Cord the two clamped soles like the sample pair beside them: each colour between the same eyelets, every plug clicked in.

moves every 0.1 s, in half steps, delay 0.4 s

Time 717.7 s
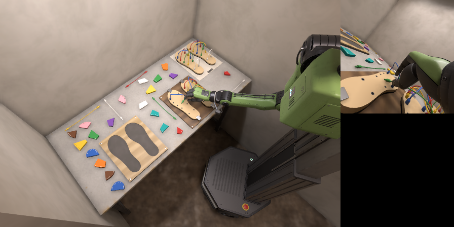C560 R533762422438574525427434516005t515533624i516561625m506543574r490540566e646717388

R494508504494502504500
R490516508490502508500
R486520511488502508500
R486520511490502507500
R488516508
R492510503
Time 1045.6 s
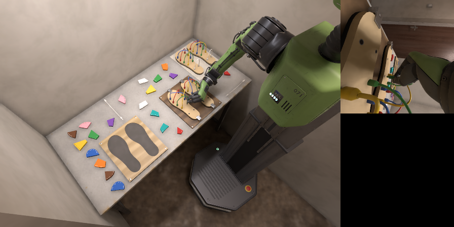C560 R535762420415552489506490401000t515539625i516554626m506544567r490541559e595670440

R499506497500502500500
R500504500
hold
Rt501509497m500500499
R500502500t501510497i502490497m500500498r500501499
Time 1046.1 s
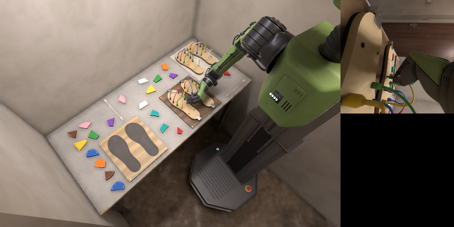C560 R534764420416554491502487401000t515539625i516554626m506544567r490541559e594672438

Rt501511496i502489496m500500497r500501498
Rt501513496i502488496
Ri502488496m500501498r500501498
hold
hold
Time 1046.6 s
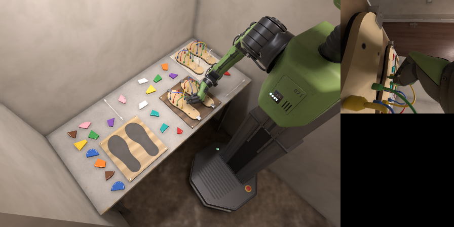C560 R534765420416554492502487401000t515539625i516554626m506544566r490542559e594672438

hold
R497500501500502485500
R495498502501506470500i502487495m500500499r500500499
R495496502502508463500t501513495
R496496500502510463500
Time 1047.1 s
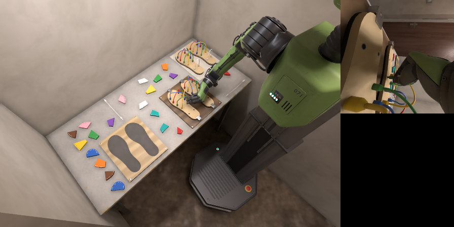C560 R534765419416554492502487401000t515539625i516554626m506545563r490543557e594672438

R496496498501514465500
R496496498498516466500t501510497i502491497m500500501r500500501
R496496500498520466500
R497496501497522468500m500499503r500499502
R497498501496524471500
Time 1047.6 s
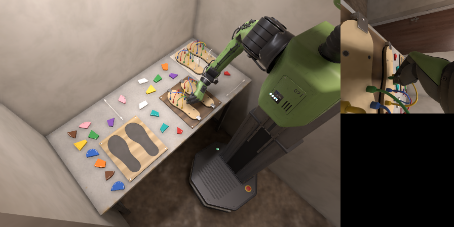C560 R534765419433574497492489401000t515540625i516554626m506545563r490543556e593663446

R497498501495524473500
R496498500495526473500m500500501r500500502
R496498500494528475500
R497498503493528477500
R497498503490530478500
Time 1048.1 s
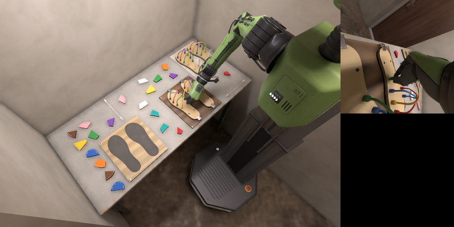C560 R533765419456590504471491405000t514540625i517555626m506544565r490542557e589657450

R497500501490530478500
R499500502491528481500
R501500503494518489500
R501502503498508495500
hold
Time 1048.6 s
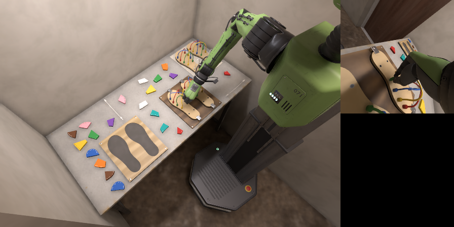C560 R533764419478597506446493416000t514540625i517555626m506544566r490542559e586655452

R504502502
hold
hold
R505504504500502500500
R508506506
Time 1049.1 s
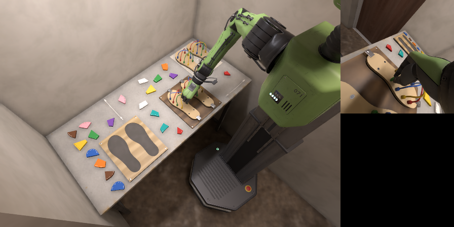C560 R533765419485599505437495423000t513540625i517555626m506544566r490542559e586655452

R508506506501502498500
R506504507501502498500
hold
hold
R503502503
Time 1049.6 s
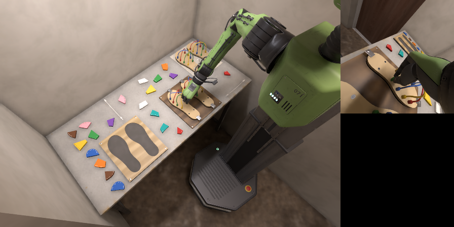C560 R533765419485599505437494423000t513541624i517555626m506544566r490542559e587656452

hold
hold
R504504506500502500500
R504506506
R504506506
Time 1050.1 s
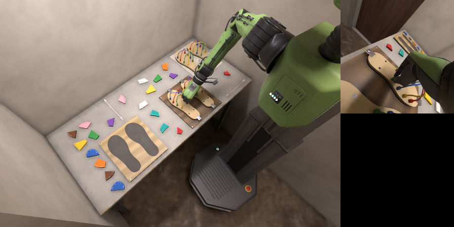C560 R533765420486599505436494423000t513541624i517555626m506544566r490542559e587656452

R504504506501502498500
hold
hold
R506504507
hold
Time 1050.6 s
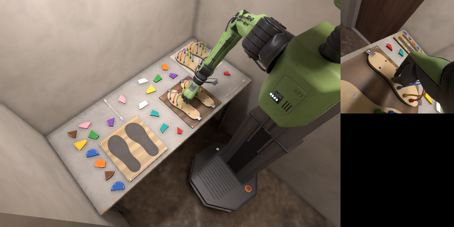C560 R533766420485599505436494424000t513541624i517555626m506544566r490542559e587656451

R501500503
R498496499500498500500t503508498m500500501
R498496499500498500500t502504499i500494498m500499502r500499502
Rt502496500i499501499m500499505r500499504
Rt502491500i499506499m500499507r500499505
Rt502491500i499507499m500500503r500499506
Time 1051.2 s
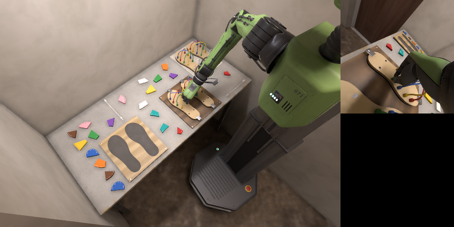C560 R533766420486599505435494424000t513541624i517555626m506544566r490542559e587656451

Rt501493500i499507500m500500502r500499505
Rt500497500i499503500m500500502
Ri500501500m500500502r501500502
hold
hold
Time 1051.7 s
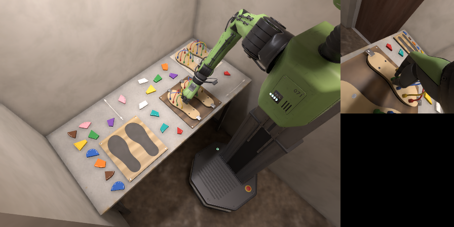C560 R533766420485599505436494424004t515533625i516560625m506543572r490540565e587656451

hold
R502498496
R505496494r499500499
R512492488499498497500
R518484484498498495500
R521474483492494494500
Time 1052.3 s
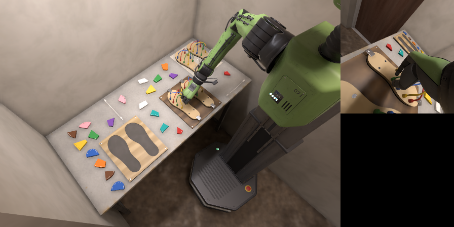C560 R533765420485599505436494424007t515531625i516562625m506543574r491540568e587656451

R521466483485490493500
R519462487480488495500
R516462490476488495500
R511466494478488494500
R511472496482492496500
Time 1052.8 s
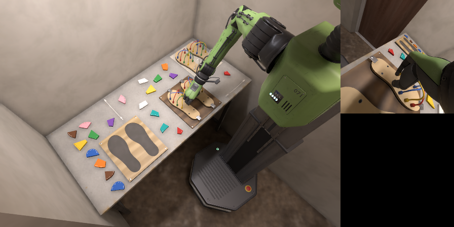C560 R538760416489599498439492421007t515531625i516562625m506543574r490540567e586651454

R508480497488494497500
R505488498492496498500
hold
hold
hold
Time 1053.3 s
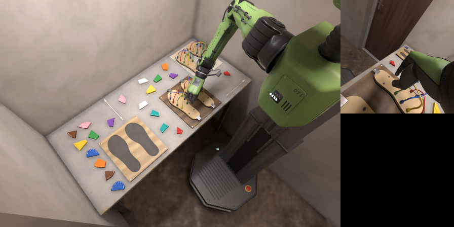C560 R541753413494598481446481418007t515531625i516562625m506543574r490540567e581645457

R481504489501508498500t500498500i499502500
R460508477502518496500
R435510465502526496500
R417510461502532496500i500501500
R406506465502534496500
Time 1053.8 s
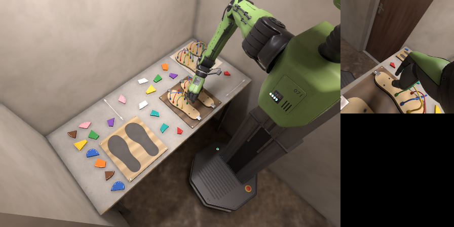C560 R540752412495598479445480419007t515531625i515563625m506543574r490540567e581645457

R403500471502536496500
R404496478502536496500
R406494483501536498500
R410492489501536498500
R415490494503536499500
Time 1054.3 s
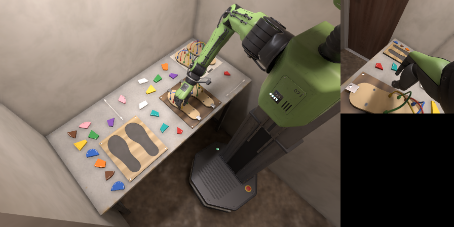C560 R518754404494598482423484438010t515529625i515564625m506544574r490540567e576654453

R420488501503536499500
R426488503502536501500
R431490506502536501500
R439490507500536500500
R445490510500534500500
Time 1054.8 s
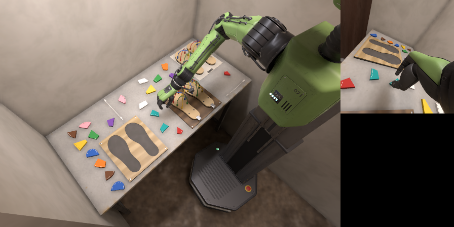C560 R495751402490599486407486466010t515529625i515564625m506544574r490540567e568660449

R448492511500534500500
R455494512500536500500
R460494510501536498500
R470496508501530498500
R477498507498522499500
